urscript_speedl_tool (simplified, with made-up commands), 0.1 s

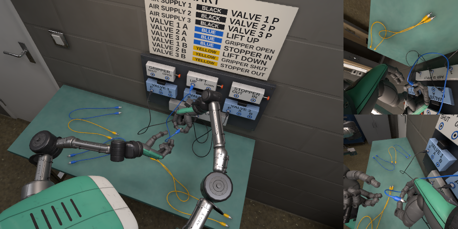R 28 877 555, -21 81 -55, -65 30 70, 2, tips 19 34 106, 19 57 107, 7 45 63, -10 43 56, -22 41 51. L -22 846 507, 70 -3 71, -43 -81 40, 29, tips 15 -25 124, 24 -69 125, 6 -68 125, -10 -40 66, -21 -40 59. Base. Camera 1104, -1 80 59, 100 1 0

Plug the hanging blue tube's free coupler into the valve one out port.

right: speedl(in_tool([0.000, 0.000, 0.000, 0.00, 0.00, 0.00]), a=5)
right: rq_move(255)
right: set_thumb([0.000, 0.000, 0.000])
right: set_index([0.000, 0.000, 0.000])
right: set_middle([0.000, 0.000, 0.000])
right: set_ring([0.000, 0.000, 0.000])
right: set_little([0.000, 0.000, 0.000])
left: speedl(in_tool([-0.016, -0.025, 0.002, 0.03, -0.04, -0.02]), a=5)
left: rq_move(179)
left: set_thumb([0.000, 0.000, 0.000])
left: set_index([0.000, 0.000, 0.000])
left: set_middle([0.000, 0.000, 0.000])
left: set_ring([0.000, 0.000, 0.000])
left: set_little([0.000, 0.000, 0.000])
set_base([0.000, 0.000, 0.00])
